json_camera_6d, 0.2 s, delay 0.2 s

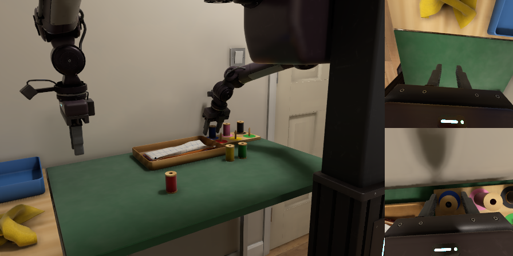R 86 14 1352, -19 79 58, 87 -14 47, 54. L -277 45 723, -2 95 32, -49 -29 82, 32. Base. Camera 1164, -2 -97 -24
{"right": {"position": [0.086, 0.014, 1.352], "rotation": [-0.454, -0.595, 0.663, 0.870, -0.137, 0.473], "gripper": 0.054}, "left": {"position": [-0.277, 0.045, 0.723], "rotation": [-0.872, 0.139, -0.469, -0.489, -0.294, 0.822], "gripper": 0.032}, "base": [0.000, 0.000, 0.000]}

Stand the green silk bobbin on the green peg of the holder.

{"right": {"position": [0.087, -0.002, 1.343], "rotation": [-0.454, -0.597, 0.662, 0.870, -0.136, 0.473], "gripper": 0.054}, "left": {"position": [-0.277, 0.045, 0.723], "rotation": [-0.872, 0.139, -0.469, -0.489, -0.294, 0.821], "gripper": 0.032}, "base": [0.000, 0.000, 0.000]}
